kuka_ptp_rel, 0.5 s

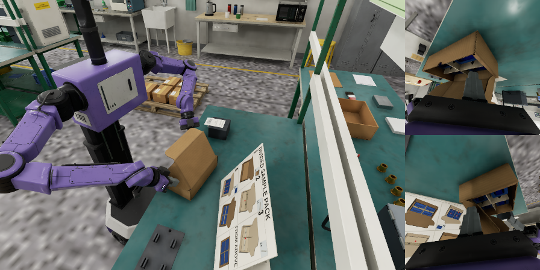R joints 79 66 81 111 -68 -42 -24, 503 -159 128, 26 61 -75, -93 38 -1, 0. L joints 43 64 109 133 -125 -55 44, 437 104 114, 48 -47 -74, 71 70 2, 0. Torso joints 798. Base. Camera 861 -582 820, -37 68 -63, 88 47 0

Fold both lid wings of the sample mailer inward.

R: PTP_REL {A1 0.08, A2 0.05, A3 -0.02, A4 0.14, A5 -0.10, A6 -0.03, A7 0.16}
L: PTP_REL {A1 21.10, A2 1.29, A3 -21.69, A4 0.12, A5 -3.15, A6 5.93, A7 7.02}
